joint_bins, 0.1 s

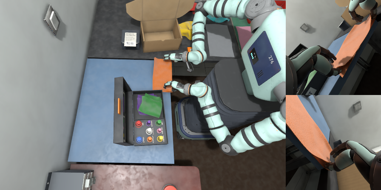R joints 44 52 -84 123 26 -123 135, 416 -225 23, 35 -36 -86, 91 -8 40, 29, tips 13 19 105, 17 60 105, 4 60 105. L joints 28 23 -61 111 -1 -72 77, 423 -20 25, 40 -13 -91, -82 39 -42, 29, tips 13 -19 104, 17 -60 105, 3 -60 105. Torso joints 265. Base. Camera 601 379 870, -2 -39 -92, -100 1 2

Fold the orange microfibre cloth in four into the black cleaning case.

126 128 128 130 127 126 129 90 128 128 128 128 128 128 128 128 128 127 128 128 129 127 127 128 90 128 128 128 128 128 128 128 128 128 128 128 128 128
